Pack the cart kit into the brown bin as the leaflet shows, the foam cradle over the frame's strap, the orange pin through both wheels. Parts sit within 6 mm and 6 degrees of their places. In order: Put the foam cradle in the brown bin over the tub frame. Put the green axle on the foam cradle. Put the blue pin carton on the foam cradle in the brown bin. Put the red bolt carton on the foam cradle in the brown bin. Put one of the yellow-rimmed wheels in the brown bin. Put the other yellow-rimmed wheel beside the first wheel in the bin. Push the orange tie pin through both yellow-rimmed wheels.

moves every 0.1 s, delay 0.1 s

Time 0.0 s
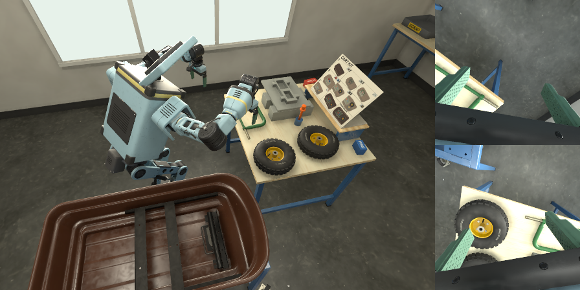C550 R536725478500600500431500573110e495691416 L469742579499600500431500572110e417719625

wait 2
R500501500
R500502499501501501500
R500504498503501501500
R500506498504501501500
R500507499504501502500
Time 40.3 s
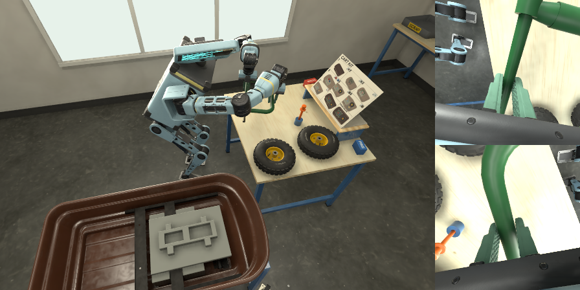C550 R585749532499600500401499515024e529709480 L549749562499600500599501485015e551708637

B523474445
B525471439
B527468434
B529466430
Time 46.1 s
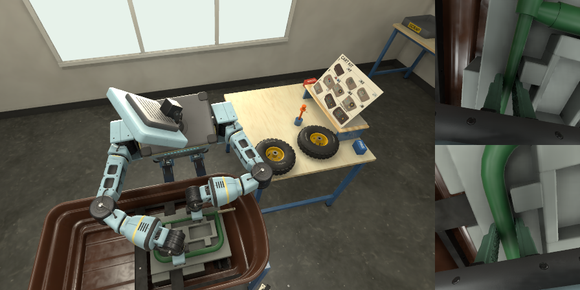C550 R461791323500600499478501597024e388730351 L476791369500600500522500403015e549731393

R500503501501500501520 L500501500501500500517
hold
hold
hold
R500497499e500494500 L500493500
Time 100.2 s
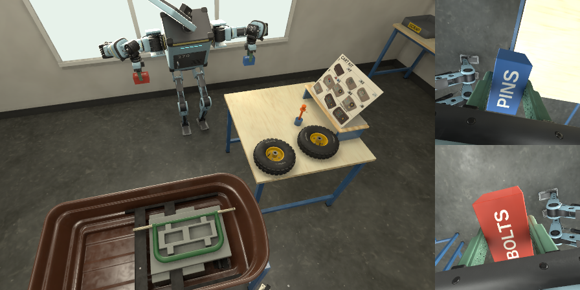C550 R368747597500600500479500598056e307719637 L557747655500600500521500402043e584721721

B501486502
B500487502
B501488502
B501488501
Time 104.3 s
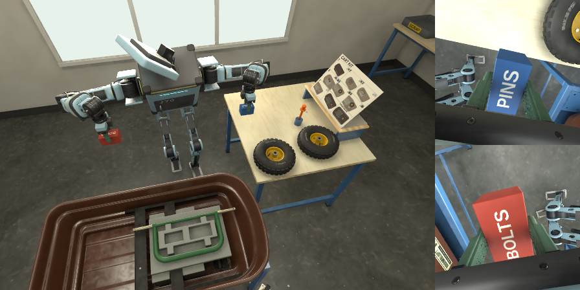C550 R355747454500600500479500598056e295719494 L544747513500600500521500402043e571721579

B568478500
B565479500
B563480500
B562480499
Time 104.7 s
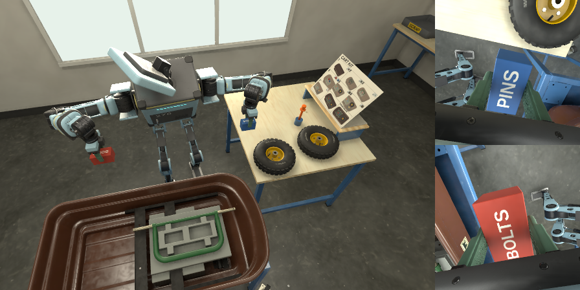C550 R355747424500600500479500598056e294719464 L544747482500600500521500402043e571721548

B559481499
B556482499
B552483500
B549484500
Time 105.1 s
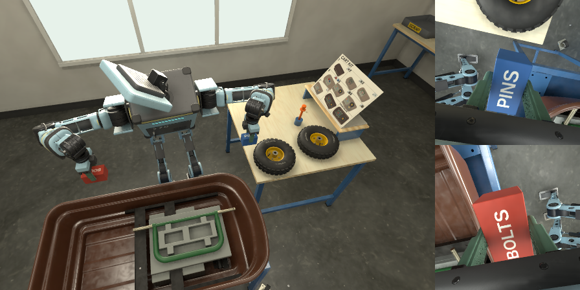C550 R354747401500600500479500598056e294719444 L543747459500600500521500402043e570721528

B545486500
B541487499
B537488499
B532489500
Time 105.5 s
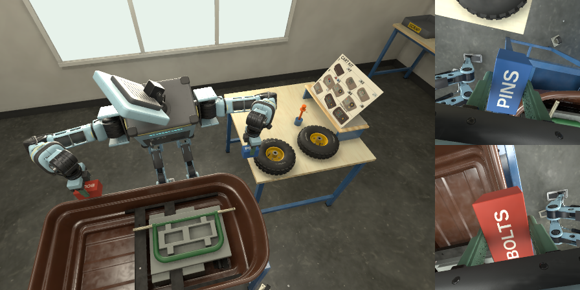C550 R354747379500600500479500598056e293719419 L543747436500600500521500402043e570721503

B527491500
B523493500
B519494500
B513496500
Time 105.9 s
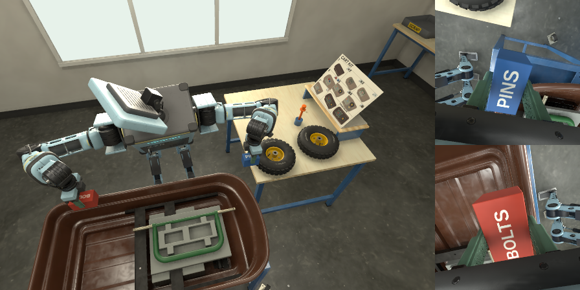C550 R353747368500600500479500598056e293719408 L543747426500600500521500402043e569721492

B508497500
hold
hold
hold
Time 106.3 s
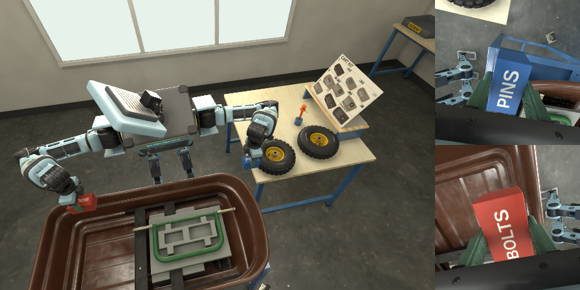C550 R353747366500600500479500598056e293719406 L542747424500600500521500402043e569721490

R506500494 L490500492
R513501486 L478500483
R521501478 L467500474
R526501473500501500500 L461500469
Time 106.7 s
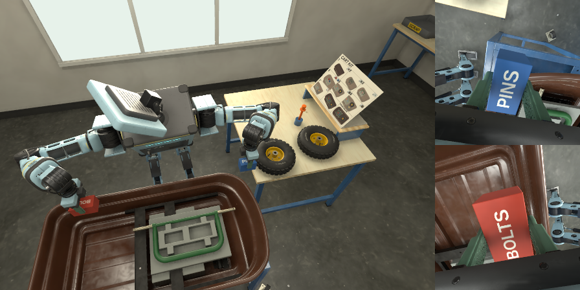C550 R358747361500600500479500598056e297718400 L534747417500600500521500402043e569719479

R525501474 L458500467
R522501478 L457500466e489490448
R515501485 L457500467e485490449
R510500490 L457500467e481490450
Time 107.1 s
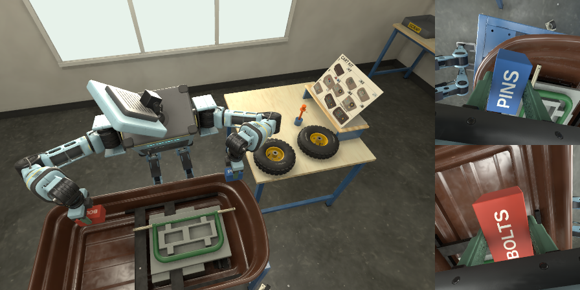C550 R368748351500600500480500598056e305716390 L516747402500600500521500402043e565715456

R505499495 L457500467e478493451
L457499467e475492454
L457500467500501501500e471492456
L457500467
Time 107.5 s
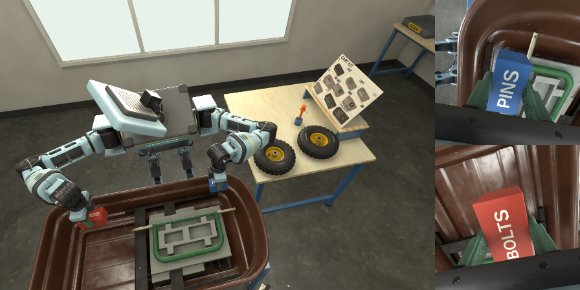C550 R369748350500600500480500598056e306716389 L497747387500600501520501402043e554712435

R500499500 L457500467
L458500467
L458500467
L457500467e458493469
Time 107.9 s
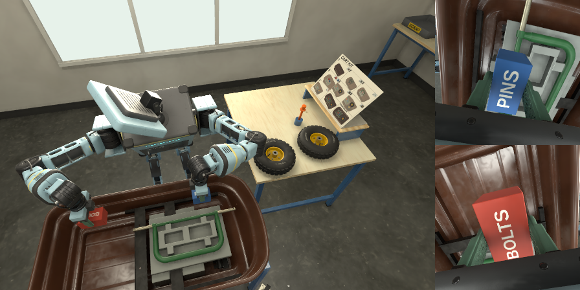C550 R369748350500600500480500598056e306716389 L479747373500600501520501402043e538710418

L457500467
L458500467
L458501466
L458500466
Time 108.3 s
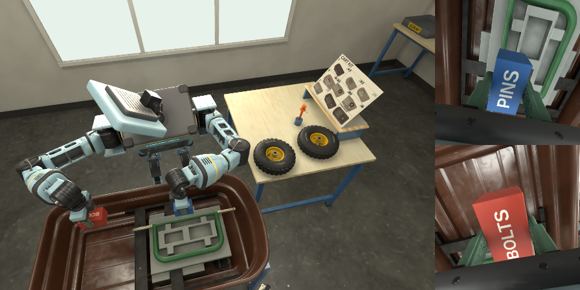C550 R369748350500600500480500598056e306716389 L462748360500600501520501402043e523709409

L460500468
L464500472e451496490
L473500479e459496493
L483499486e473498497
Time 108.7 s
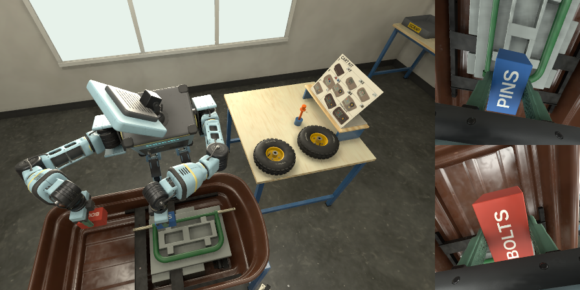C550 R369748350500600500480500598056e306716389 L444748346500600501520501402043e496707401

L493499492e487499499
hold
L500500500
hold
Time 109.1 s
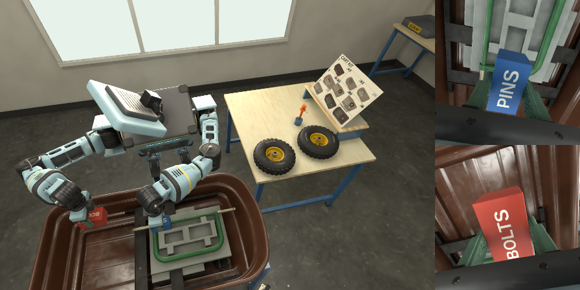C550 R369748350500600500480500598056e306716389 L443748344500600500520500402043e492707401

L501501500
L507509499
L513519498500499500500
L518530498500498500500
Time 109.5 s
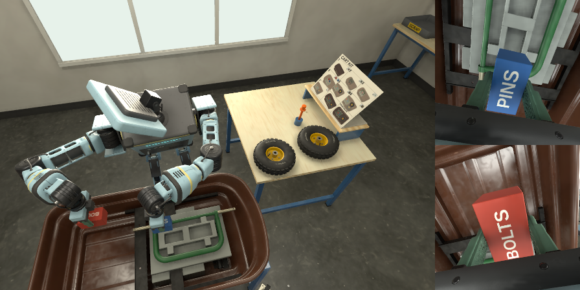C550 R369748350500600500480500598056e306716389 L445752344500600500521500402043e495710401

L518536497500498500500
L514536498
L508533499e510515500
L503525500
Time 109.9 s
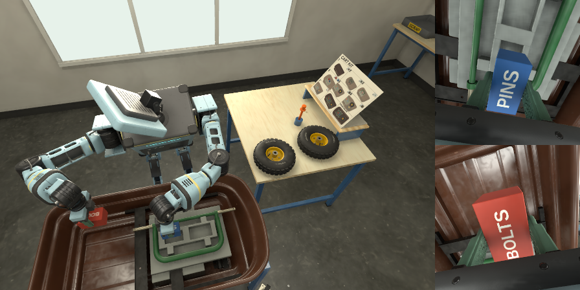C550 R369748350500600500480500598056e306716389 L451767343500600500522500402043e502718401

L502517500
L501509500
L500503500
hold
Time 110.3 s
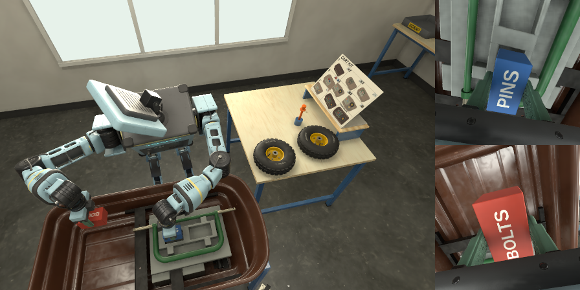C550 R369748350500600500480500598056e306716389 L451772343500600500522500402043e503720401

hold
L500505500
L500511500
L500514500
L500513500500499500500
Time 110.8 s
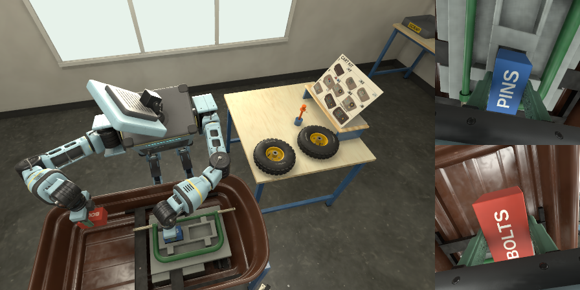C550 R369748350500600500480500598056e306716389 L451776343500600500522500402043e503723400

L500513500
L500513500
L500513500
L500511500
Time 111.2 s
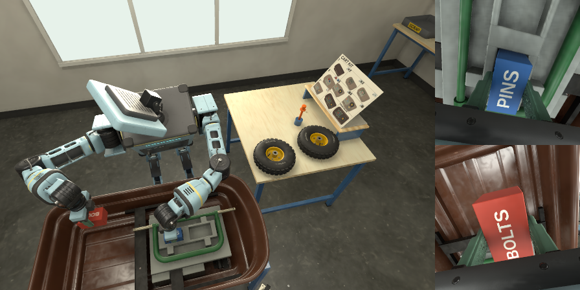C550 R369748350500600500480500598056e306716389 L451782343500600500523500403043e503726400

L500506500
hold
hold
L500500500500500500521
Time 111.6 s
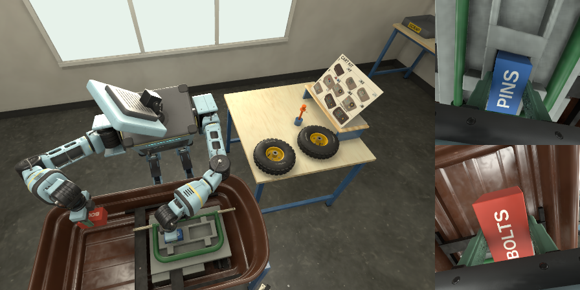C550 R369748350500600500480500598056e306716389 L451783343500600500523500403043e503727400

hold
hold
hold
L500493500
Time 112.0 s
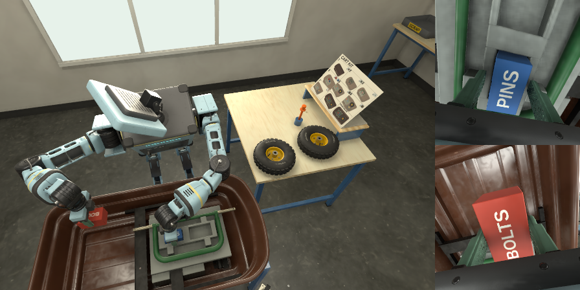C550 R369748350500600500480500598056e306716389 L451783343500600500523500403064e503727400

L501480501e500487499
L503468502e505480502
L507461504e508479503
L516460509500496500516e516479505
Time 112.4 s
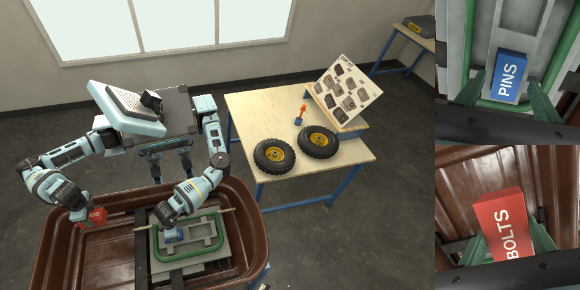C550 R369748350500600500480500598056e306716389 L453771344500600499523499403064e505720401

L527465516501489500500e531482511
R507500500e504499496 L536471521501484501500e541485514
R519501500e511495490 L543478524501483500500
R534501499e521490482 L546478525500483500500
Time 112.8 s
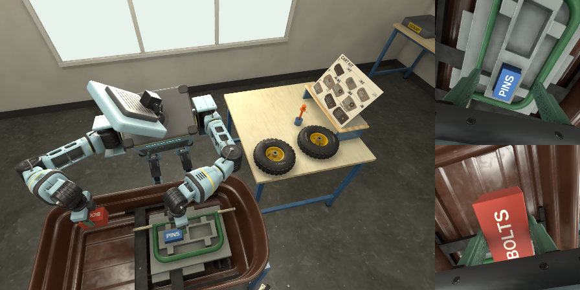C550 R373748350501600500480501598056e308715387 L467758352500600500542500409080e520713407

R546505500 L547483527500483500500
R553504499 L547482527501483500500
R554504499 L547481526501483500500
R553504500500500500500 L546481526501483500500e536493532
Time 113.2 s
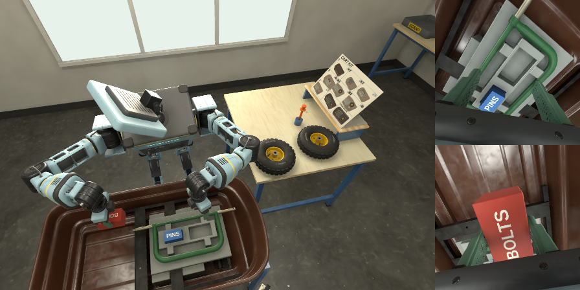C550 R394750350500600500480500598056e323713376 L487750364500600500564500423080e539710419

R553504500 L546481527501482500500e533493533
R553504500 L546482527501483500500e530492535
R554504500 L546482526500483500500e528487539
R553504500500499500500 L545481526500483500500e524486539
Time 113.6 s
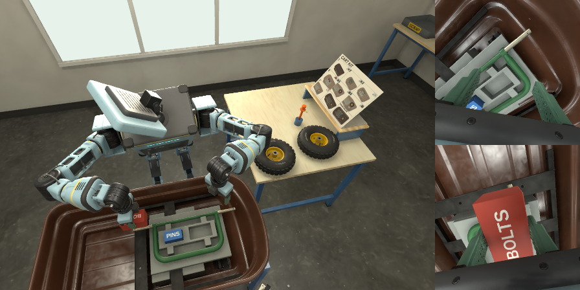C550 R418752350500600500480500598056e343711367 L507742375500600500582500442080e552706435

R553504499 L545480526501483500500e521492537
R553504499 L546481526501483500500e519499535
R553504499 L546482526501483500500e516500533
R553504500 L544482525500484500500e514500533
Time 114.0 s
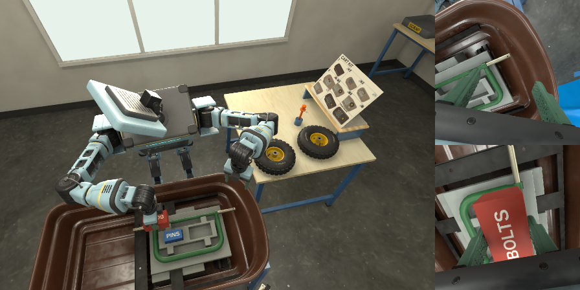C550 R441754350499600500479500598056e366710364 L527733387499600500594501465080e561704451

R553504500 L542482524500485500500e511500530
R553504499 L535485520500487500500
R553504499500499499500 L524490514500491499500
R551507499e552501516 L514494507501495499500
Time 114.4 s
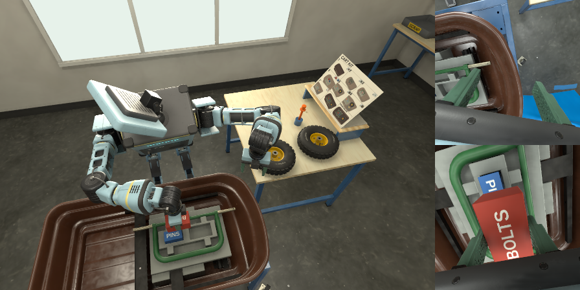C550 R464756350499600500479500598056e389711367 L542727396499600500599500484080e564705462

R546513499
R536519499
R522527499 L499500500
R511527499
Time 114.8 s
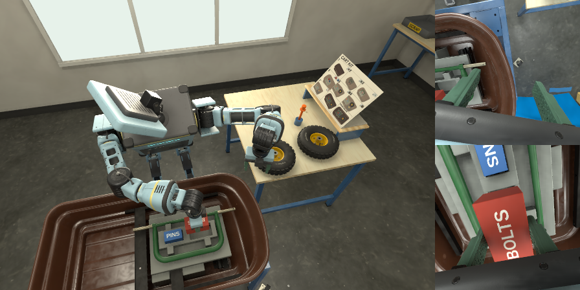C550 R480764350500600500478500598056e406715374 L543726396500600501599500485080e564705462

R504523499500500500500
R500514499 L500500500
R499506500
hold
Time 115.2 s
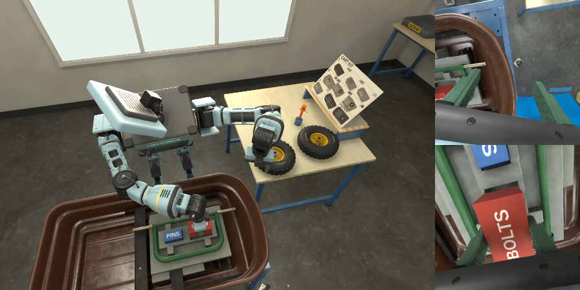C550 R481771350500600500478500598056e408719374 L543726396500600501599500485080e564705462

hold
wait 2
R500507500
R499515500
R499517500
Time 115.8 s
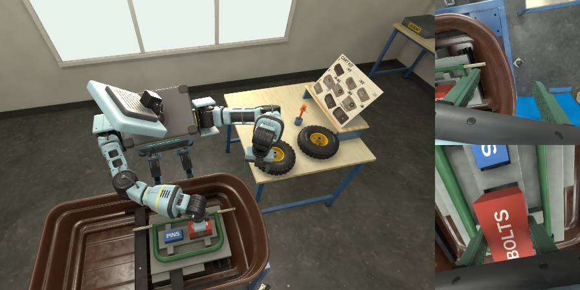C550 R481774350500600500478500598056e407721374 L543726396500600500599500485080e564705462

R500515500
R500514500
R500513500e500504500
R500513500500501500500e501504500
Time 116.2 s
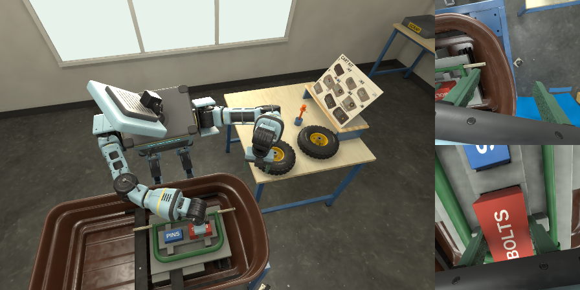C550 R481780350500600500478500598056e407724374 L543726396500600500599500485080e564705462

R500511500e500504500
R500507500
hold
hold
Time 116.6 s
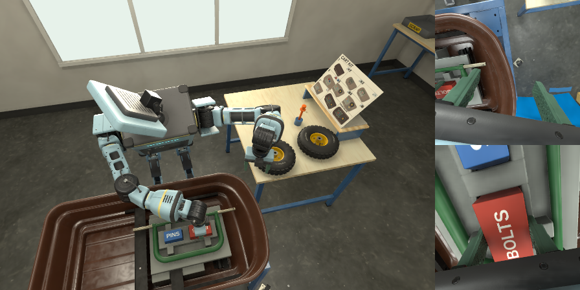C550 R481784350500600500479500598056e407725374 L543726396500600500599500485080e564705462

hold
R499502500500500500520
hold
hold
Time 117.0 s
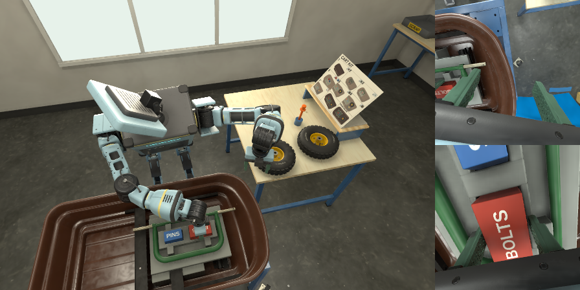C550 R481784350500600499479501598075e407725373 L543726396500600500599500485080e564705462

hold
R500496499
R500484499
R498471499 L493500499500499500495
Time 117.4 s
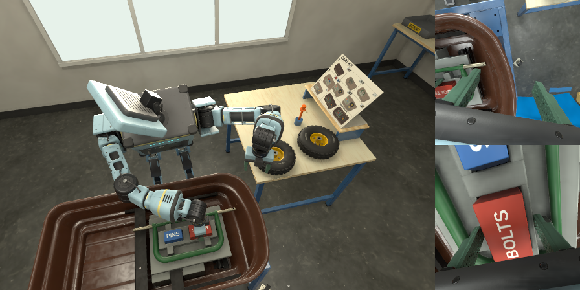C550 R481783350500600499479501598076e407725373 L543726396500600501599500485080e564705462

R495463499 L480500499499497500500
R489463499501502500495 L465500497500496500495
R483469499501508500500 L454499495500495500500
R476477497500513500495e475484491 L447500494500494500495e488487478
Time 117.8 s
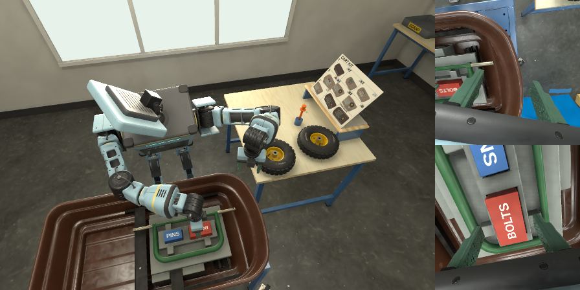C550 R476766350500600500484500599071e402717372 L530726395500600500600500491070e562703457

R471481496500516500495e470485489 L445500494500494500500e486486476
R467484497501517501500 L445500494500494501495e483485474
R465486497501517501495 L445500494500494501500e481485473
R465488496500517500500 L448500495500494500500e479486473
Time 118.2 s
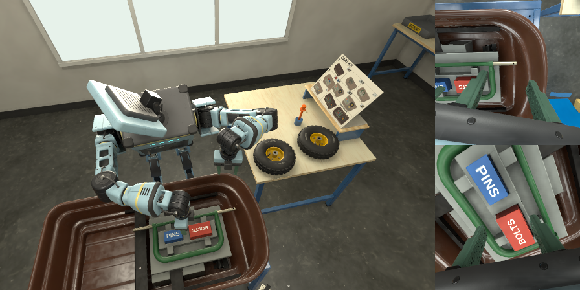C550 R463759348500600500509500600061e388711367 L506726392500600500600500500060e555696445

R465487496500518500495 L450500495500494500500e477486474
R465488496501517500500 L459500496500495501500
R465487496501517500496 L471499497500497501500
R466487496500517501500 L484500498
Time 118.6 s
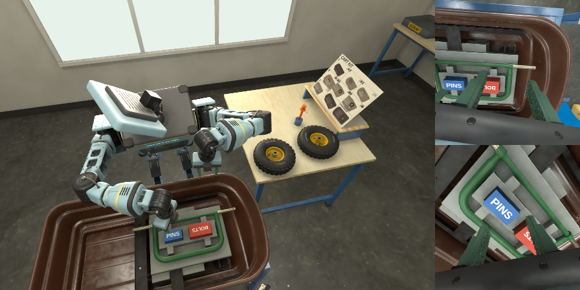C550 R447753346501600500535500594052e372709365 L488726390500600500600500508060e546691436

R468488497500515501500 L494500499
R474491498501512500500
R482494498501509500500e483494502 L500500500
R490496499500505501500
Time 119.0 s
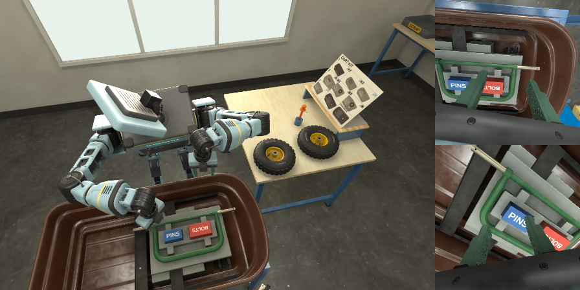C550 R436749345500600501552499585052e362707365 L486726390500600500600500508060e545691435

R496498499500502501500
hold
hold
hold
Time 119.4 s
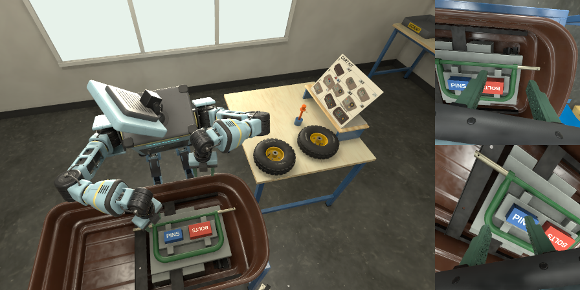C550 R435749344500600501554500584052e361706365 L486726390500600500600500508060e545691435

L500500500500499500500 B501500502
B501500507
L500500500500500500500 B501501514
B501502522
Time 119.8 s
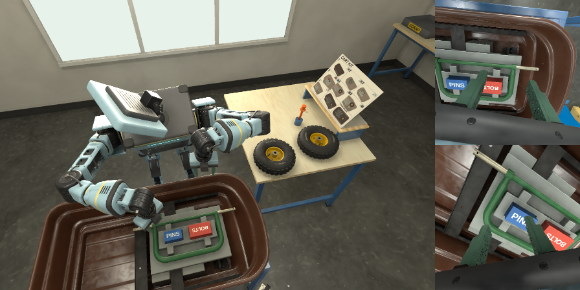C550 R438749344500600501552500585052e364706364 L488726391500600500599500510060e547691437

B502503530
L501500500 B502504537
B502505543
B503505549
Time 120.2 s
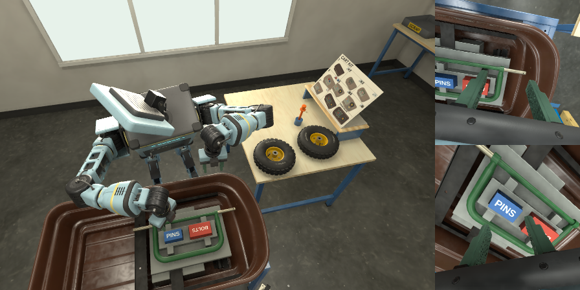C550 R454749347499600501543500590052e379706358 L500726398500600500598500521060e553691451

R500500501 B503505555
B504506561
B504506567
B504507571
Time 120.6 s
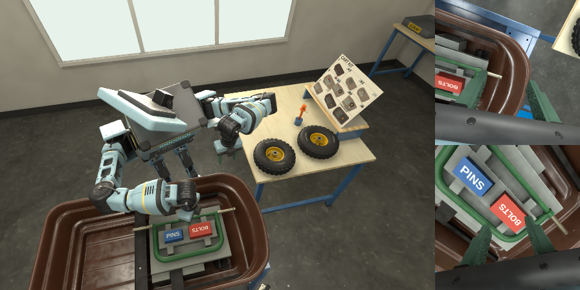C550 R481749355499600500525500597052e405706352 L517726413500600500592500538060e559691475

B504507574
B504508577
B504508580
B505508582
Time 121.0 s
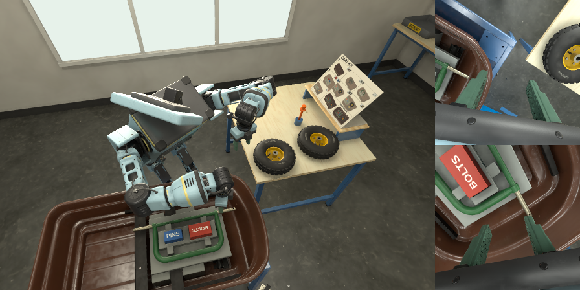C550 R513749372499600500502500600052e439706351 L534726437500600500581500559060e561691506

B505508583
B505508584
B504508582
B504508582
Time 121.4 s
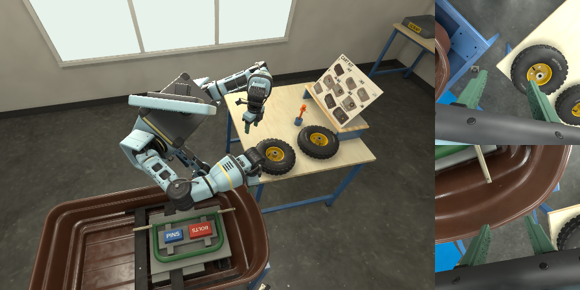C550 R542749398499600500477500597052e476706359 L546726466500600500564500577060e554691540

B504508580
B505507577
B505507575
B504507571
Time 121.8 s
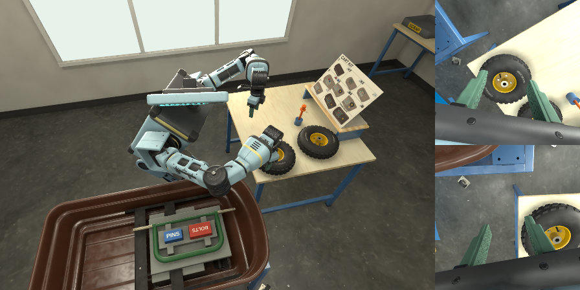C550 R563749428499600500455500589052e507706375 L550726495500600500544500590060e541691569

B503507567
B503506561
B503505556
B503504550
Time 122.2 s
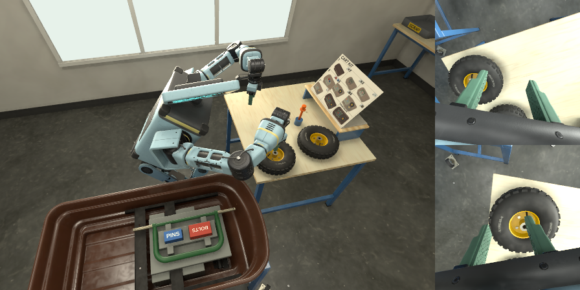C550 R573749456499600500439500579052e529706393 L548726519500600500526500597060e525691590

B503504544
B503504537
B502503530
B501502523
